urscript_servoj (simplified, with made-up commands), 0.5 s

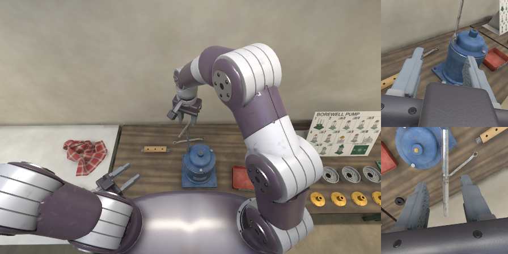R joints -27 27 18 91 0 45 50, 437 7 462, 0 0 -100, 39 92 0, 44. L joints 76 34 80 77 -119 -75 -10, 266 234 345, 70 -69 -17, -70 -71 -1, 56. Torso joints 979. Base. Camera 12 2 1062, 55 -1 -84, -1 -100 0
right: servoj([-0.4767, 0.4687, 0.3059, 1.5872, -0.0017, 0.7781, 0.8783])
right: rq_move(136)
left: servoj([1.3265, 0.6007, 1.3939, 1.3353, -2.0692, -1.3036, -0.1814])
left: rq_move(103)
set_torso([0.979])
set_base([0.000, 0.000, 0.0000])

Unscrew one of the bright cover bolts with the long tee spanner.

right: servoj([-0.4950, 0.5229, 0.3064, 1.5495, -0.0167, 0.8034, 1.0579])
